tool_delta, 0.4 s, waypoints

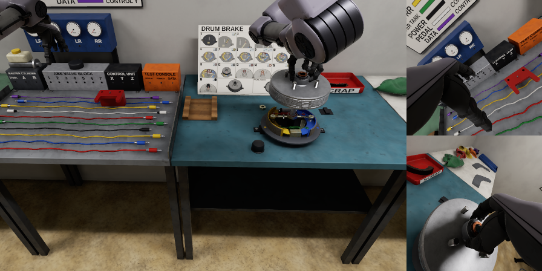R 317 410 816, 0 100 0, 100 0 -4, 39, tips 11 19 124, 23 72 125, 5 75 125, -12 43 56, -28 40 51. L -527 377 937, 0 100 0, -3 0 -100, 96, tips 15 12 123, 26 -105 124, 5 -106 125, -16 -106 122, -40 -102 103. Base. Camera 635, -1 63 78, 100 1 0

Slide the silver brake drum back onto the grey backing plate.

R501500492499500500486t512560465i497468487m500468484r500500500l500499500 L501500497500500500500 B500500500
